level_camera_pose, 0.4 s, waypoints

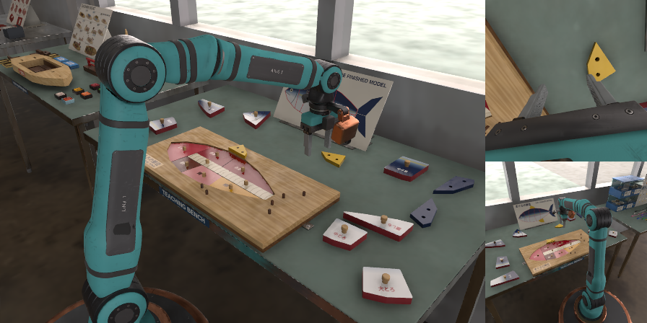R 213 593 1117, 0 100 0, 82 0 57, 72. Base. Camera 663, -1 49 87, 100 3 0
R553648529500600500582500557072 B500500500

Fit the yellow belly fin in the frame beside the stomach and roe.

R572649537500600500580500560072
